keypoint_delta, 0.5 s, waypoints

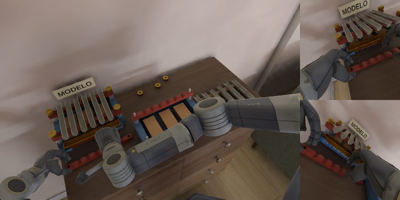R -210 635 307, -16 94 30, -45 -34 83, 27, tips 15 26 124, 24 67 125, 6 68 125, -10 40 66, -21 39 59. L -347 648 235, 30 94 16, 47 0 -88, 28, tips 15 -25 124, 24 -68 125, 6 -68 125, -10 -40 66, -21 -39 59. Base. Camera 1588, -5 78 62, 100 7 0

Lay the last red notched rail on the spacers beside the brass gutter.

R500509499499499506503502498t500501500i500500500m500499500r500500500l500501499 L500500500t500499500i500500500r500500500l500500500 B500500500
